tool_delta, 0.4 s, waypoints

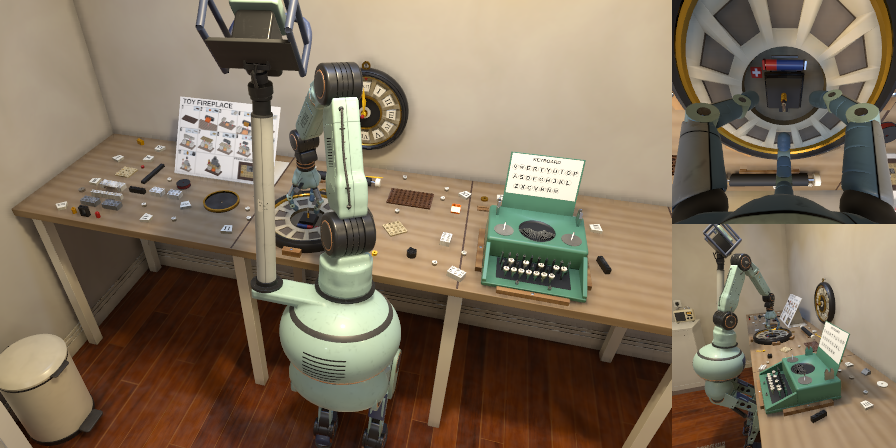R -111 1001 1437, 0 100 1, -70 -1 72, 64, tips 0 -40 147, 35 20 147, -35 20 147. Base. Camera 1858, -1 60 80, 100 2 0

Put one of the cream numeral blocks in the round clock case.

R499501488500500500499t500500500i500500500m500499500 B500500500
